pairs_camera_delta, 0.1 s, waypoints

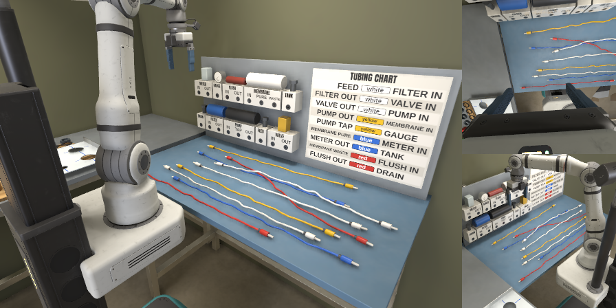R -192 -335 1075, 2 92 40, 75 25 -61, 110. Camera 531, -2 -92 -40

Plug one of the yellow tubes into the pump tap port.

position x=+1 y=+43 z=+18
